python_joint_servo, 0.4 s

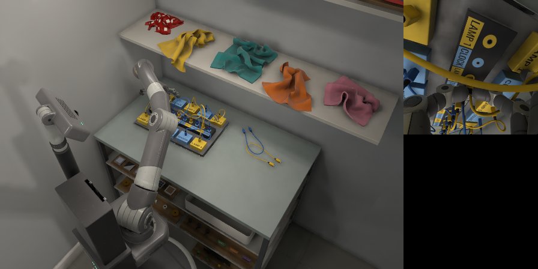R joints -22 53 56 61 -101 115 -2, 587 433 65, 26 -28 -92, 83 55 7, 4, tips 0 -16 159, 30 95 176, 0 12 161, -30 94 176. Torso joints 532. Base. Camera -233 -691 1381, 46 48 -74, 73 -69 0
arm.servo_j([-0.381, 0.931, 0.984, 1.067, -1.757, 2.011, -0.033])
arm.gripper.move(0.004)
arm.move_thumb(0.000, -0.016, 0.159)
arm.move_index(0.030, 0.095, 0.176)
arm.move_middle(0.000, 0.012, 0.161)
arm.move_ring(-0.030, 0.094, 0.176)
torso.move(0.532)
base.move(0.000, 0.000, 0.000)

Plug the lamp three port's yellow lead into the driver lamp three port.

arm.servo_j([-0.418, 0.888, 0.935, 1.083, -1.785, 2.045, -0.077])
arm.gripper.move(0.016)
arm.move_thumb(0.000, -0.022, 0.159)
arm.move_index(0.030, 0.119, 0.162)
arm.move_middle(0.000, 0.020, 0.160)
arm.move_ring(-0.030, 0.120, 0.160)
